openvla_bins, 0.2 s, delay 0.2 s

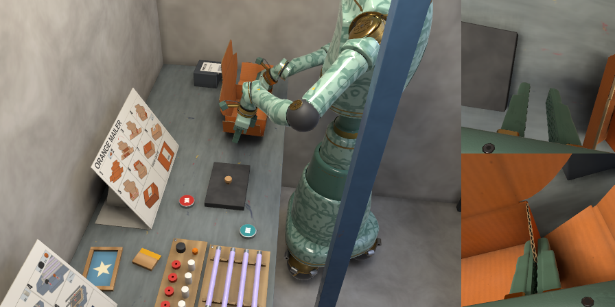R 64 -277 1977, -77 35 54, 22 -65 73, 2. L 20 -60 1644, -26 69 67, 17 -65 74, 20. Base. Camera 1968, 1 -74 -67

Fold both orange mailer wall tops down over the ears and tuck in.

128 128 128 128 128 128 1 130 123 146 128 129 129 47 128 128 128
